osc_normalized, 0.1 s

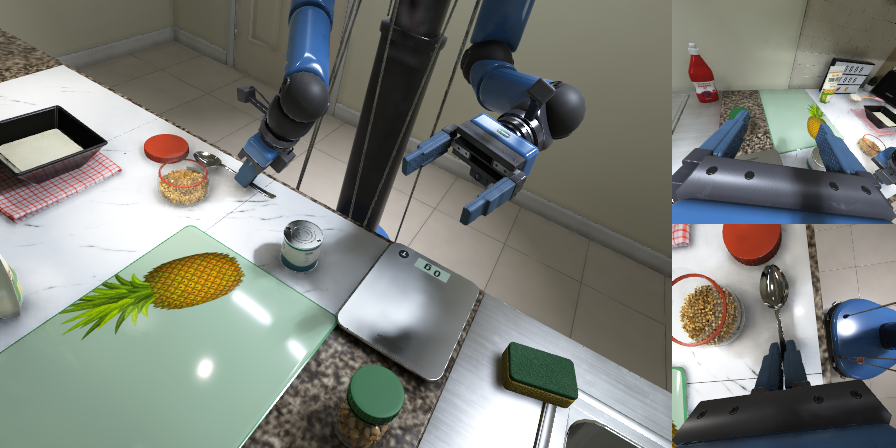R 536 -27 18, 3 -42 -91, -100 -7 0, 9. L 611 321 236, 88 -36 -30, -38 -93 0, 94. Camera 1090 381 549, -70 -26 -66, -50 84 19

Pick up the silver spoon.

[0.001, 0.002, 0.009, 0.000, 0.000, 0.000, 1.00, 0.000, 0.000, 0.000, 0.000, 0.000, 0.000, -1.00]
